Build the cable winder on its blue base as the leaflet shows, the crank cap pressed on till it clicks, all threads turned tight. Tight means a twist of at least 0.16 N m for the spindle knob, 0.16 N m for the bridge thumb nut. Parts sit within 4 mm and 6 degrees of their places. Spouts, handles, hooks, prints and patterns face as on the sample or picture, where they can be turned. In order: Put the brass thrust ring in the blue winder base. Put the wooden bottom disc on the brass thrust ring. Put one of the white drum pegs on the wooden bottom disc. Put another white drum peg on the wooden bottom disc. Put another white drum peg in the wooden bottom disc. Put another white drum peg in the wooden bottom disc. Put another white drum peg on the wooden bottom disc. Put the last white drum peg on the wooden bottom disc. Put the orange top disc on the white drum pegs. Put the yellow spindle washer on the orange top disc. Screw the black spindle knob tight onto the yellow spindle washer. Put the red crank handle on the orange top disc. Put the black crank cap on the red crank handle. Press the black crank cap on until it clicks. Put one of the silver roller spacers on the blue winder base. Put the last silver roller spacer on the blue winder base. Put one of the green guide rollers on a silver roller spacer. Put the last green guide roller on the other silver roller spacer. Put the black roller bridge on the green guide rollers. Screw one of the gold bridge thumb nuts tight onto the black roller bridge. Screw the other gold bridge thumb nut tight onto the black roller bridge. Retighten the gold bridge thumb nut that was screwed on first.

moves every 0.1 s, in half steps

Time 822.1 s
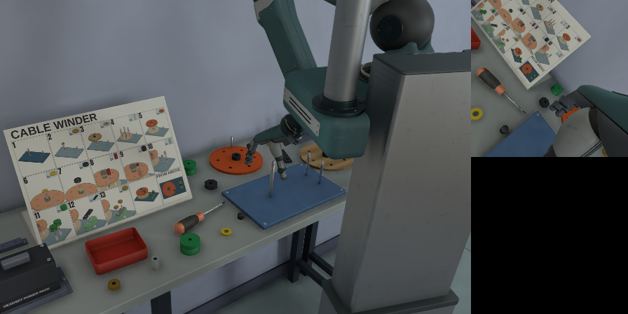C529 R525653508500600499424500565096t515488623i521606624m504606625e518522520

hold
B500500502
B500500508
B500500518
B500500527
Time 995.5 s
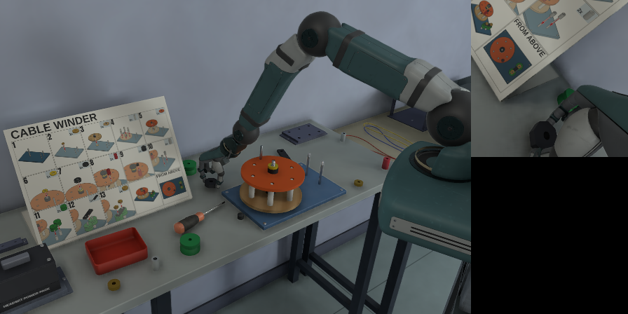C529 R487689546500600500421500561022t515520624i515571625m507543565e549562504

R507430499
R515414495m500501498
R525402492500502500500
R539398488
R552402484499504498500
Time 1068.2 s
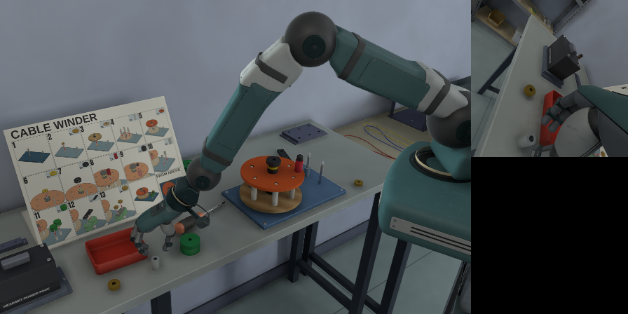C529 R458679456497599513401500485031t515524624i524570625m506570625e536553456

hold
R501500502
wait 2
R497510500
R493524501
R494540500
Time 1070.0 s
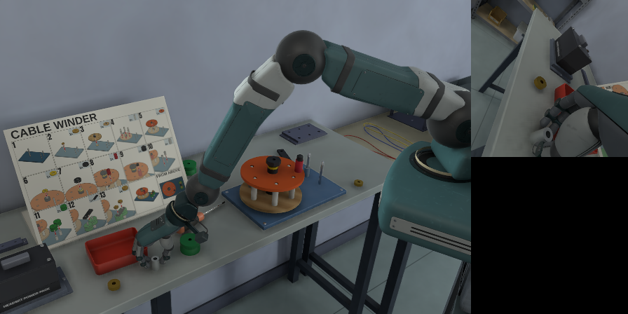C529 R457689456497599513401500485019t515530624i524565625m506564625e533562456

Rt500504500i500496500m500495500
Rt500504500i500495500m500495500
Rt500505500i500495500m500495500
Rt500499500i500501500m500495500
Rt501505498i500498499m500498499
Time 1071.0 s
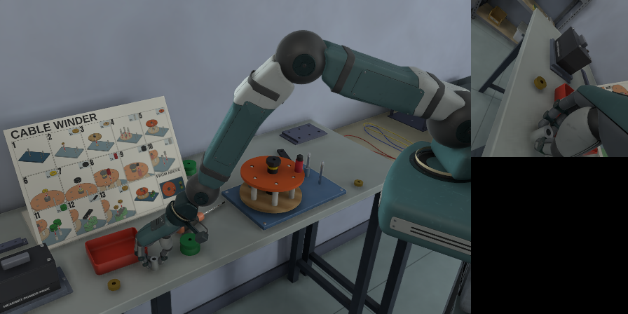C529 R458689456497599513401500485009t515535624i524561625m506557625e533562456

hold
R501482502
R503462503
R508442512
R513428521500504500500
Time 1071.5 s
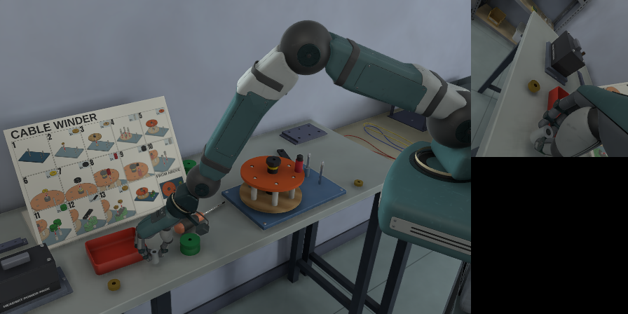C529 R458682457497599514401500485009t515535624i524561625m506557625e535556457

R523418536500508500500
R533416551500510500500t501513496i498492498
R542422564500512500500m500494497
R548430572500514500500t501516495i498491497m499493497
R554440575499516498500t502517494i498490497m499492497
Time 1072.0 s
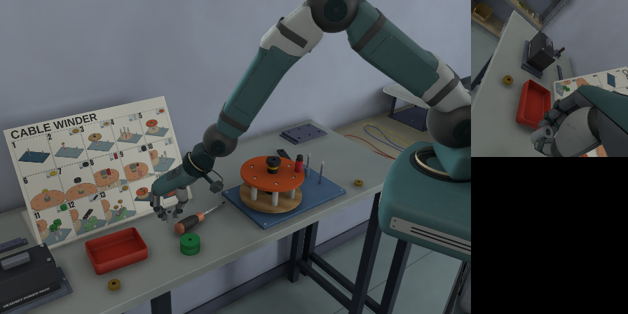C529 R466663469498599514400499493009t515535624i524561626m507557625e547537463

R558448580499518498500
R563456583500518500500t502517494
R567462582500520500500i499490496
R570468582499520498500
R573474582499522498500
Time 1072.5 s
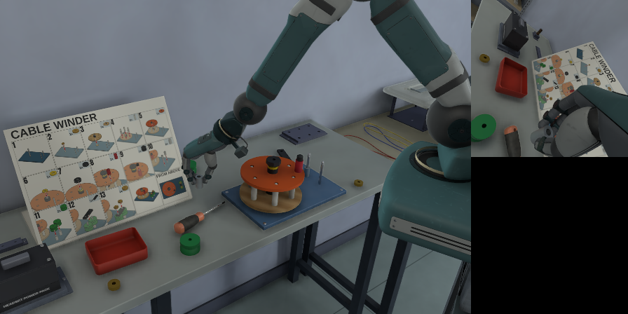C529 R484650491500599513401499513008t515535624i524560625m506557625e561525470

R576480583500522500500
R580484582500522500500
R582488580500524500500
R585494578500524500500
R586498576502524499500
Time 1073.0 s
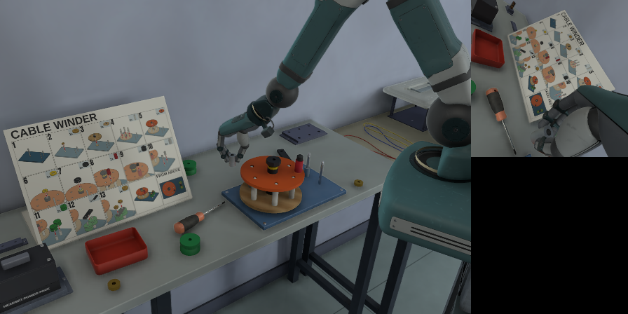C529 R505646511502599512406498533008t515535624i525560625m506557625e572518477

R588498575500526500500
R589500571500526500500
R591500570500526500500
R594502567500528500500
R597502564500528500500
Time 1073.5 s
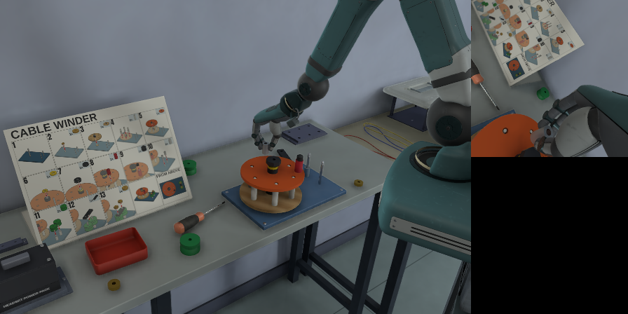C529 R526646527505599511415498553008t515535624i525560625m506557625e582516483

R599502563502528499500
R599506560502528499500
R600512559500530500500
R601518556500530500500
R601530551500528500500
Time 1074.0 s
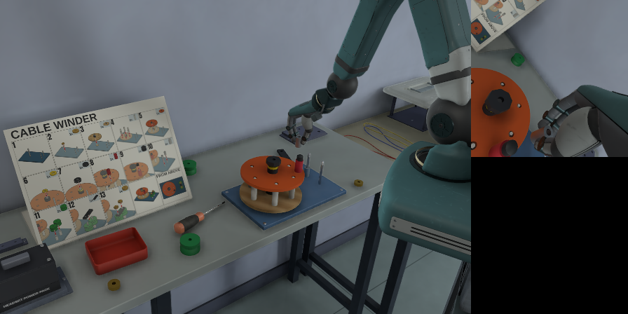C529 R554648543507599509435498576008t515535624i525560625m506557625e591515490

R597540546502528499500
R581548536502522499500
R563550528502518499500
R540546519500512500500
R522538510
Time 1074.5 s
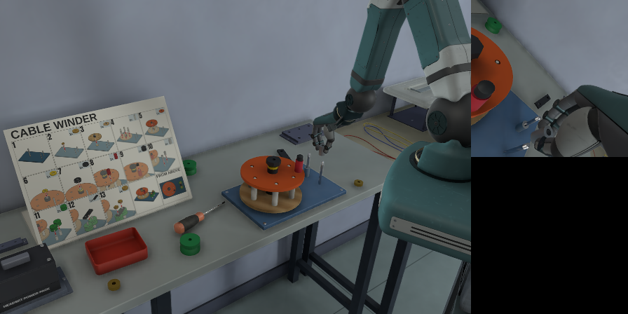C529 R572660551508599508450498587008t515535624i525560625m506557625e594523503

R510524505
R504512502
R503504500
R503500500500500500500
hold
R500500500
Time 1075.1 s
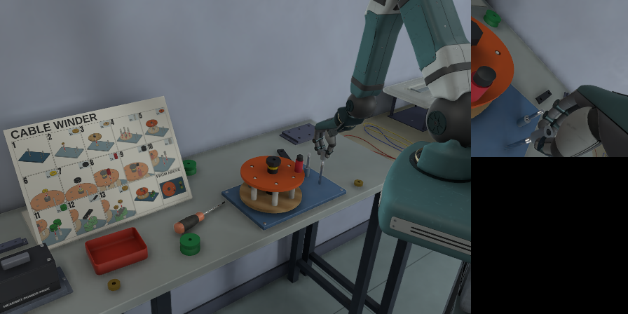C529 R573663551509599508451498587008t515535624i525560625m506557625e593525507

hold
R500504500
R500506500
R500506500498502501500
R500506500
R500508500
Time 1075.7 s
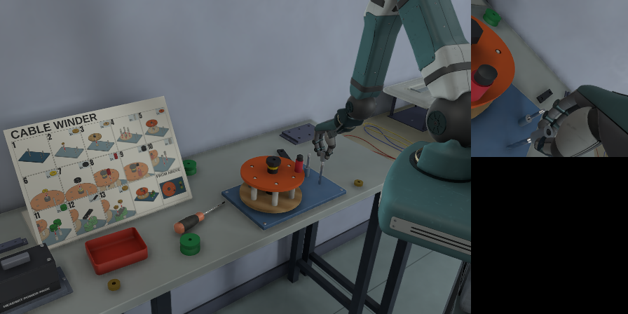C529 R573665551508599507451498587008t515535624i525560625m506557625e593526508

R500508500
R500508500
R500508500497500500500
R500510500497502500500
R500510500
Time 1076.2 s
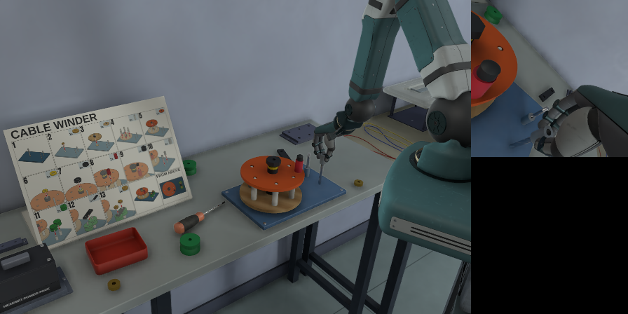C529 R573667551509599506452499588008t515535624i525560625m506557625e592528510

R500510500
R500508500
R500508500498502501500
R500510500
Rt500517494i497490497
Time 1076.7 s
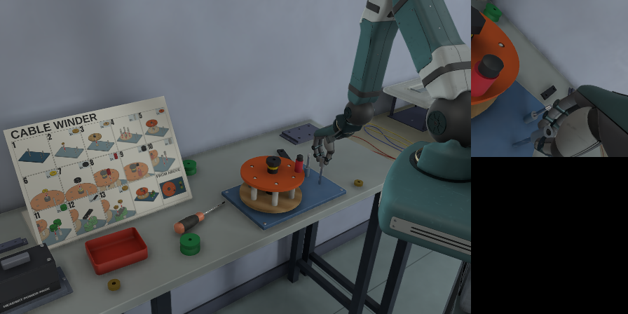C529 R573670551508600505453500588008t515535624i525560625m506557625e591530512

hold
hold
R500510500
R500524500
R500536500
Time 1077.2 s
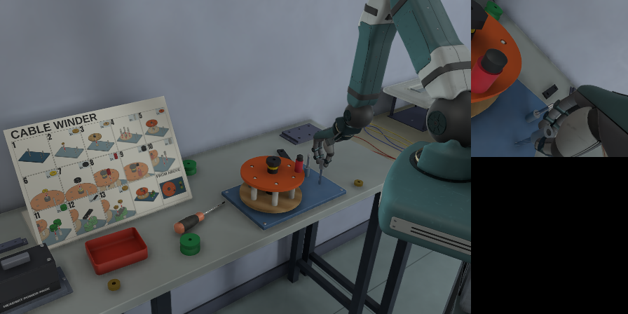C529 R573672551508600505453500588008t515535624i524560625m505557625e590533514

R500542500
R500546500
R500544500
R500536500
R500526500
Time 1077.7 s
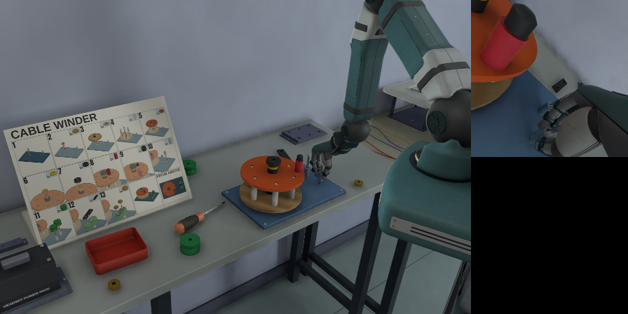C529 R573684551508600505453500588008t515535624i524560625m505557625e588543521

R500516500
R500510500
R500506500
hold
hold
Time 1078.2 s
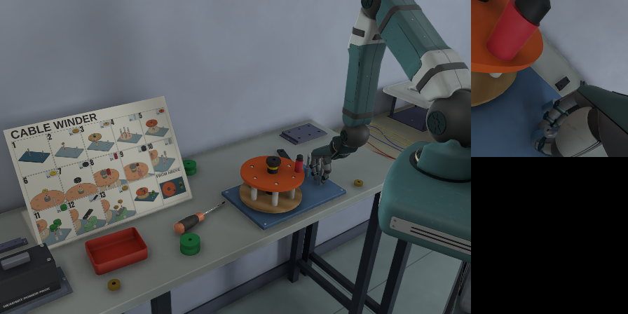C529 R573686551508600505453499588008t515535624i524560625m505557625e587546523

Rt501513496i499492497m500495497
Rt500504499i500497499m500498499
Rt500499500i500501500m500501500
Rt500497500i499503500m500503500
Rt500496500i500505500m500505500
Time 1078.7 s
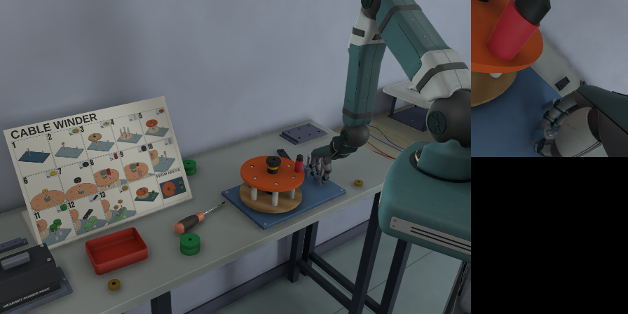C529 R573686551508600505453499588014t515532624i524563625m505559625e587546523

Rt500493500i500508500m500510500
Ri500505500
Ri500501500m501505500
Rt501499500m501501500
hold
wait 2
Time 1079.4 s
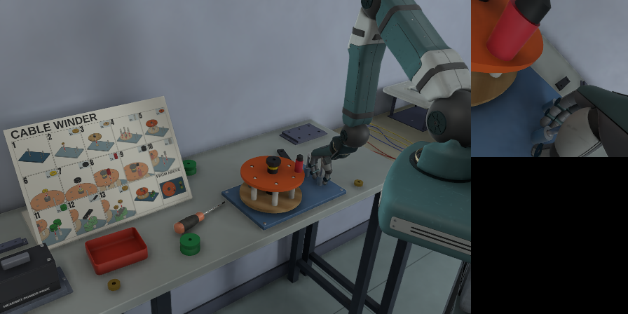C529 R573686551508600505453499588026t515526624i524567625m506568625e587546523

R500482500
R500460500
R500438500
R500424500
R500424500
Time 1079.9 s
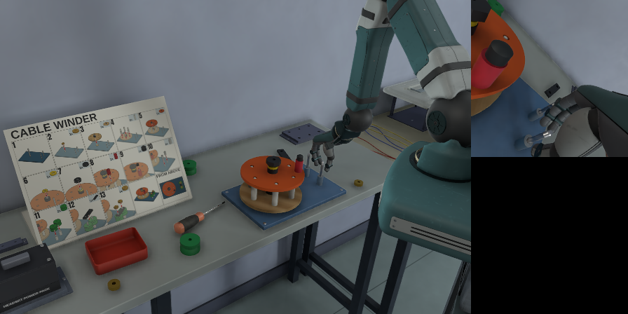C529 R573672552508600505453499588026t515526624i524567625m506568625e590534515

R502434499
R500460500
hold
hold
hold
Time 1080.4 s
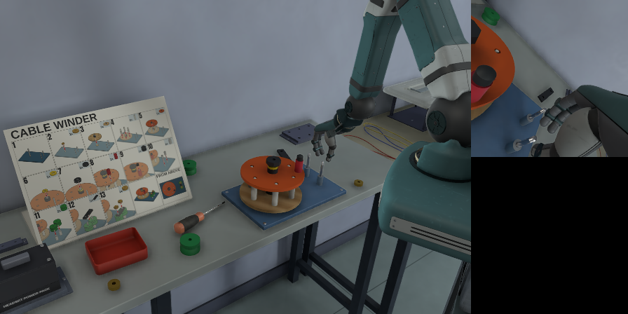C529 R573665551508600505453500588026t515526624i524567625m506568625e593527508

hold
Rt500496501i500506502m500496498
R500500500t499485502i497518502m499484486
Rt500472501i497530501m499477468
Rt500468498i494530497m499482457
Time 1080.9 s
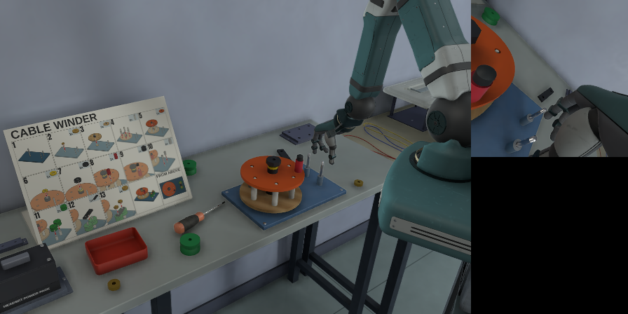C529 R573665551508600505453499588048t515506627i521592628m505547601e593527508

Rt501476496i494520495m501493466
Rt500487497i495509497m501499483
Rm501500494
hold
hold
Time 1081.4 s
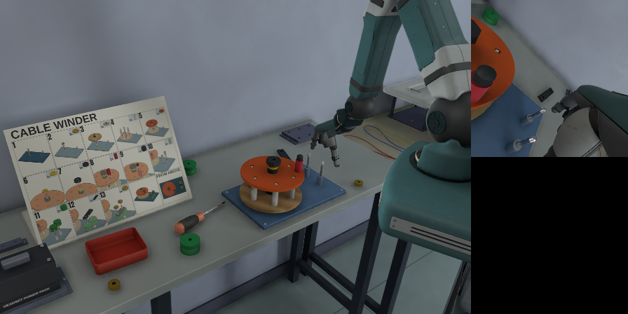C529 R573665551508600505453499588071t515488623i516605624m506543575e593527508

R486492502500496500500t500511501i499489501m500500499
R468484506500494500500
R447484509498490501500t500514501i500486501
R430488510498488501500t500509500i500497500
R412490514498484501500t500511501i500488501m500500499
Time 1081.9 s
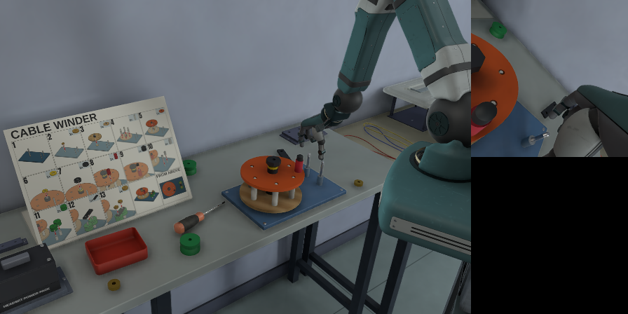C529 R561662554507600505446500584048t515504624i515591626m506543574e589525505

R402492515498484501500t500504500i500496500m500501500
R397496515498486504500t500502500i500497500m500500501
R395498516498486504500t501513499i501489499m500500499
R395500516500486503500t500499500i500500499m500499500
R395500516500488503500t500498500i500503500m499500500
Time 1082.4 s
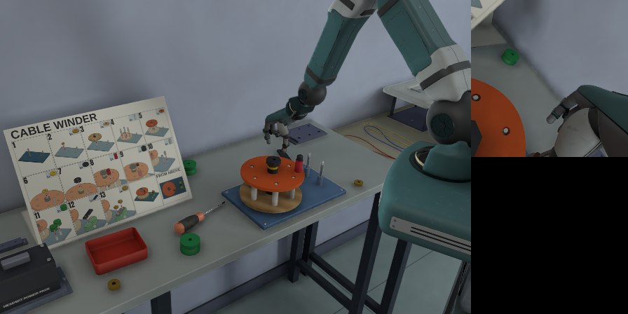C529 R534662558505600504435500576036t515512625i515582625m506543574e578530504

R394500514497488503500m500500501
R394498514497490503500
R397500515500490503500t500499500
R397500515500490503500
R398504516498492504500
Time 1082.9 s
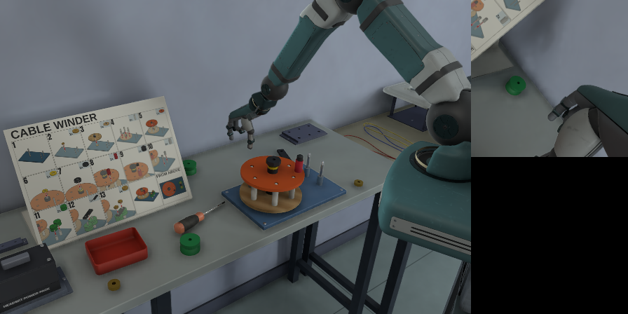C529 R506662563503600502428501569042t515508625i515586626m506543575e567539505

R398508516498494504500
R400516515500494503500
R400522515500494503500
R402530515500494503500
R407538514500496503500
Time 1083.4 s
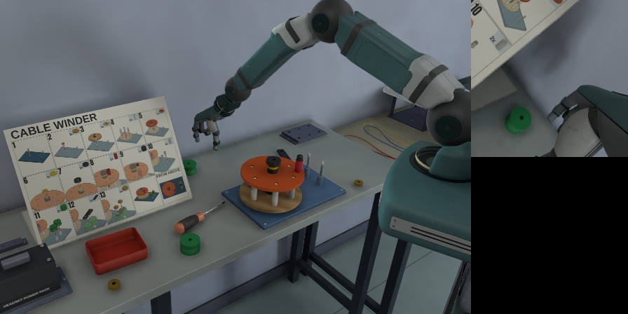C529 R480667567501600501424500565042t515507625i515586626m506543575e555555507

R424544512500496503500
R444546508
R465542506
R481534503
R493522501501500502500
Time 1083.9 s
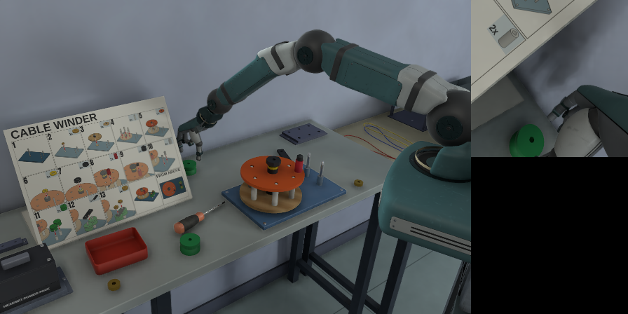C529 R468678569500600500423500564042t515507625i515586626m506543575e549574508

R498512501
R500504500500500500500
hold
hold
hold
R497514503
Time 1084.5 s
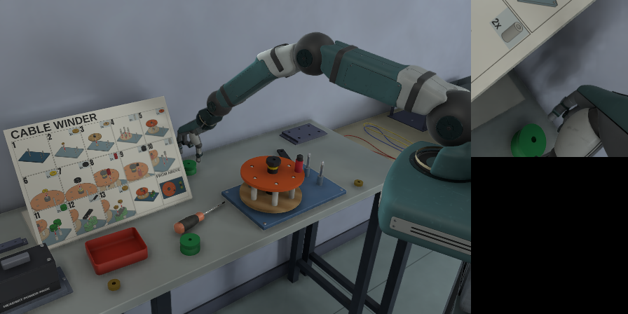C529 R468679569500600500423500564042t515507625i515586626m506543575e548575508

R494530505
R494536505
R497532503
R500524500
R502514499
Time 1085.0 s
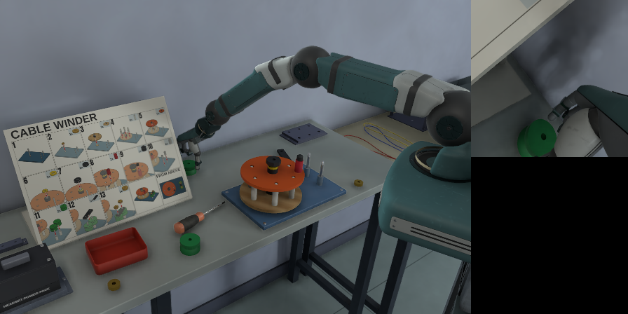C529 R467687570500600500423500564042t515507625i515586626m506543575e548583509

R500506500
hold
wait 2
Rt500503500i500496500
hold
Rt500503500
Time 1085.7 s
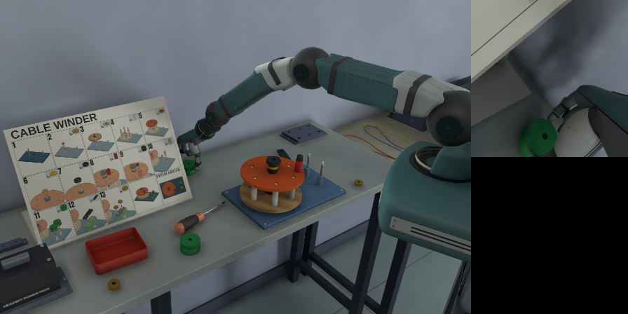C529 R467687570500600500423500564038t515510625i515583626m506543575e548584509

Rt500503500i500496500
Rt500503500i500496500
Rt500503500i500496500
Rt500503500i500495500
Rt500503500i500495500
Rt500504500i500494500
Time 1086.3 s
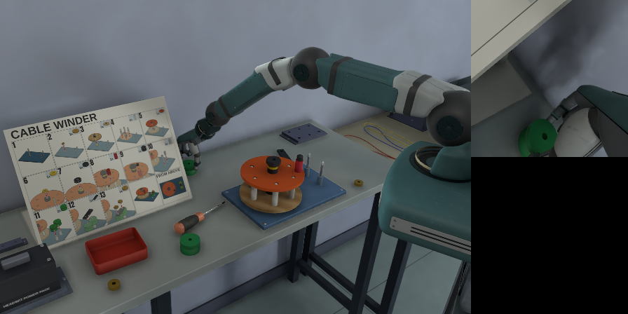C529 R467687570500600500423500564031t515514625i515577626m506543575e548584509

Rt500502499i500497499
Rt501507499i501493499m500500498
Rt501512499i502488498m500500497
Rt501514499i502487498m500500497
Rt501515498i501486497m500500497
Rm500500497
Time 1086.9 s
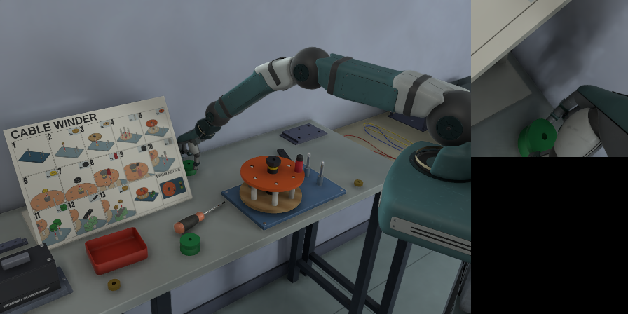C529 R467687570500600500423500564029t515515625i515575625m506544571e548584509

Rm500500497
Rm500500497
R503490500
R503472500m500500497
R510450499
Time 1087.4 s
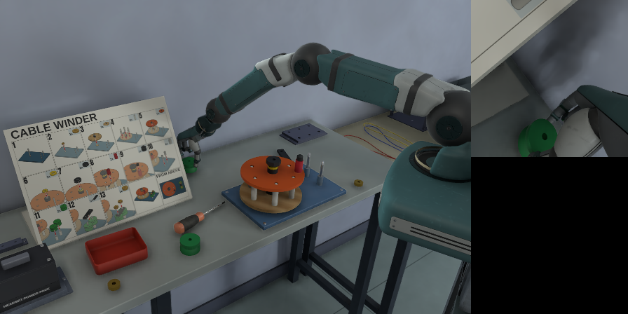C529 R468684570500600500423500564029t515515624i515575625m506544566e548581509

R524434498500502500500m500500497
R546426498500504500500
R568426497500508500500
R585432495499510498500t500514498m500501499
R595442495499510498500
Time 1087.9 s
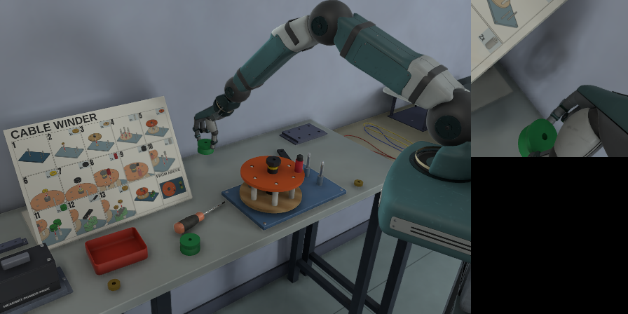C529 R484665569499600500427499568029t515515624i515575625m506544564e555557507

R604454495499510498500
R608466494499512498500
R611478495499514498500
R612486496499514498500
R615492496499516498500
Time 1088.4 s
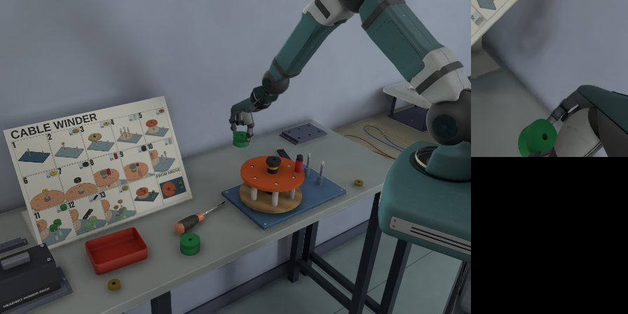C529 R512658567499600500435499576029t515515624i515575625m506545563e569538506

R615498496499516498500
R615500496499516498500
R615500496499518498500
R615502496500520500500
R617504495500520500500
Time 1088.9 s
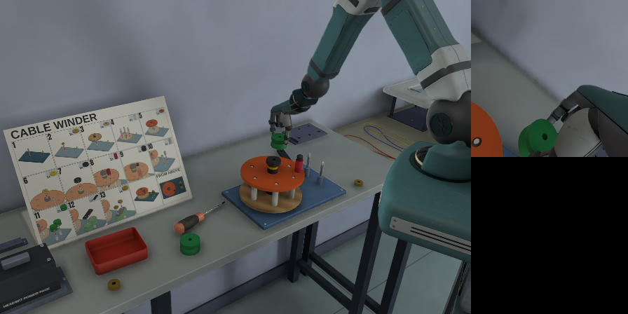C529 R539658565499600500448499585029t515515624i515575625m506545563e581529505

R607506496499518498500
R592508497499516498500
R575510499499514498500
R555510500500510500500
R535510501500506500500
